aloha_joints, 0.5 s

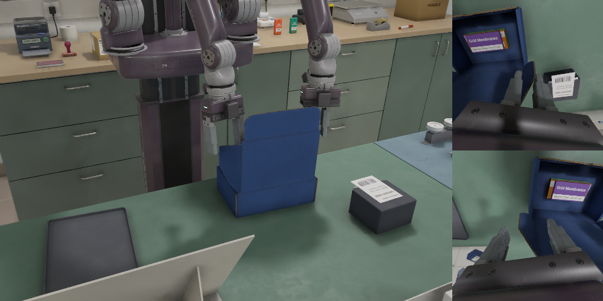R joints -22 33 29 91 -4 19 14, 462 -35 201, 14 3 -99, -20 98 0, 71. L joints 7 32 32 90 10 21 -37, 483 225 200, 12 -5 -99, 36 93 0, 24. Torso joints 827. Base. Camera 1343 -424 689, -81 36 -46, 40 92 1
[0.116, 0.550, 0.551, 1.564, 0.176, 0.364, -0.646, 0.25, -0.377, 0.569, 0.509, 1.592, -0.076, 0.326, 0.242, 0.75, 0.827, 0.000, 0.000, 0.000]

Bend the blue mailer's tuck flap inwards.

[0.069, 0.447, 0.395, 1.537, 0.023, 0.733, -0.376, 0.25, -0.449, 0.458, 0.538, 1.717, -0.031, 0.322, 0.337, 0.75, 0.827, 0.000, 0.000, 0.000]
